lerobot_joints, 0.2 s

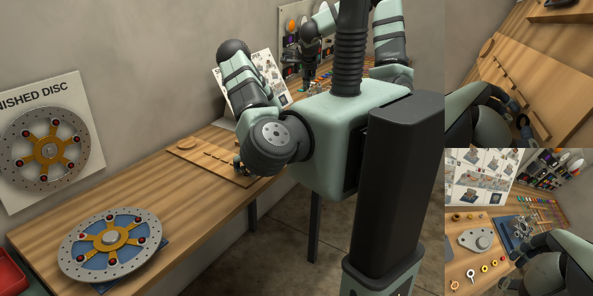R joints 159 25 29 122 67 -11 32, 454 -300 1071, 0 0 -100, 62 -79 0, 23, tips 13 21 104, 20 58 105, 5 57 105, -9 34 55. L joints 122 -15 47 132 63 25 59, 376 55 860, 0 1 -100, -98 -18 0, 13, tips 14 -22 91, 14 -58 92, 6 -37 62, -8 -34 55. Torso joints 724. Base. Camera -409 618 1511, 75 -45 -49, -55 -83 -8
{"right_j1.pos": 158.7, "right_j2.pos": 24.8, "right_j3.pos": 29.3, "right_j4.pos": 121.8, "right_j5.pos": 67.4, "right_j6.pos": -10.6, "right_j7.pos": 31.7, "right_grip.pos": 29, "right_thumb_x.pos": 12.7, "right_thumb_y.pos": 21.3, "right_thumb_z.pos": 104.3, "right_index_x.pos": 19.6, "right_index_y.pos": 57.5, "right_index_z.pos": 105.0, "right_middle_x.pos": 5.0, "right_middle_y.pos": 57.1, "right_middle_z.pos": 104.9, "right_ring_x.pos": -8.6, "right_ring_y.pos": 34.0, "right_ring_z.pos": 55.0, "left_j1.pos": 122.4, "left_j2.pos": -14.8, "left_j3.pos": 46.6, "left_j4.pos": 131.5, "left_j5.pos": 62.8, "left_j6.pos": 24.9, "left_j7.pos": 59.5, "left_grip.pos": 16, "left_thumb_x.pos": 13.8, "left_thumb_y.pos": -21.9, "left_thumb_z.pos": 90.8, "left_index_x.pos": 14.1, "left_index_y.pos": -58.1, "left_index_z.pos": 91.5, "left_middle_x.pos": 5.6, "left_middle_y.pos": -36.7, "left_middle_z.pos": 61.9, "left_ring_x.pos": -8.2, "left_ring_y.pos": -34.1, "left_ring_z.pos": 55.0, "t1.pos": 724.0, "forward.pos": 0.0, "left.pos": 0.0, "turn_left.pos": 0.0}

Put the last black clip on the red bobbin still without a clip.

{"right_j1.pos": 158.7, "right_j2.pos": 24.8, "right_j3.pos": 29.3, "right_j4.pos": 121.8, "right_j5.pos": 67.5, "right_j6.pos": -10.6, "right_j7.pos": 31.7, "right_grip.pos": 29, "right_thumb_x.pos": 12.0, "right_thumb_y.pos": 20.6, "right_thumb_z.pos": 104.5, "right_index_x.pos": 19.6, "right_index_y.pos": 58.4, "right_index_z.pos": 104.6, "right_middle_x.pos": 5.0, "right_middle_y.pos": 57.7, "right_middle_z.pos": 104.9, "right_ring_x.pos": -8.6, "right_ring_y.pos": 34.0, "right_ring_z.pos": 54.9, "left_j1.pos": 122.2, "left_j2.pos": -14.7, "left_j3.pos": 46.6, "left_j4.pos": 131.6, "left_j5.pos": 62.5, "left_j6.pos": 24.9, "left_j7.pos": 59.3, "left_grip.pos": 11, "left_thumb_x.pos": 14.8, "left_thumb_y.pos": -23.2, "left_thumb_z.pos": 90.8, "left_index_x.pos": 15.1, "left_index_y.pos": -53.0, "left_index_z.pos": 91.5, "left_middle_x.pos": 5.6, "left_middle_y.pos": -36.8, "left_middle_z.pos": 61.8, "left_ring_x.pos": -8.2, "left_ring_y.pos": -34.1, "left_ring_z.pos": 54.7, "t1.pos": 723.8, "forward.pos": -0.1, "left.pos": 0.2, "turn_left.pos": 0.0}
